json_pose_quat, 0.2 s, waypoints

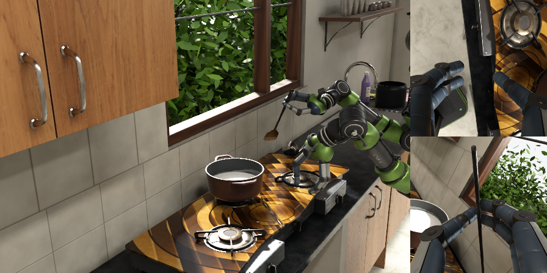R 566 -59 1178, 90 41 12, 26 -75 61, 0, tips 0 -8 145, 12 8 146, -12 7 146. L 462 399 1052, 28 13 -95, 84 -51 17, 41, tips 0 30 146, 12 -28 147, -12 -28 146. Base. Camera 392 1698 1638, 26 -91 -32, -96 -26 -4
{"right": {"position": [0.566, -0.059, 1.178], "rotation": [0.085, 0.568, 0.343, 0.744], "gripper": 0.000, "thumb": [0.000, -0.008, 0.145], "index": [0.012, 0.008, 0.146], "middle": [-0.012, 0.007, 0.146]}, "left": {"position": [0.462, 0.399, 1.052], "rotation": [0.011, 0.855, 0.495, 0.155], "gripper": 0.041, "thumb": [0.000, 0.030, 0.146], "index": [0.012, -0.028, 0.147], "middle": [-0.012, -0.028, 0.146]}, "base": [0.000, 0.000, 0.000]}

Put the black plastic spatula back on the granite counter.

{"right": {"position": [0.505, -0.139, 1.099], "rotation": [0.153, 0.479, 0.450, 0.739], "gripper": 0.001, "thumb": [0.000, 0.012, 0.133], "index": [0.012, -0.015, 0.133], "middle": [-0.012, -0.015, 0.133]}, "left": {"position": [0.462, 0.399, 1.051], "rotation": [0.011, 0.857, 0.492, 0.155], "gripper": 0.040, "thumb": [0.000, 0.029, 0.146], "index": [0.012, -0.029, 0.147]}, "base": [0.000, -0.001, 0.000]}
